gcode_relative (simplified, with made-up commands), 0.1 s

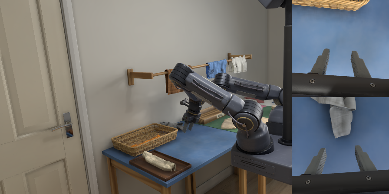R 670 -109 60, 33 2 -94, 12 -99 2, 56. L 505 101 114, 42 0 -91, 1 -100 0, 42. Base. Camera -476 1191 631, 76 -62 -20, -64 -76 -9

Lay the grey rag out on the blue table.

T1 G91 G1 X10.1 Y-0.5 Z-8.6 A0.0 B0.9 C0.9 S56.3
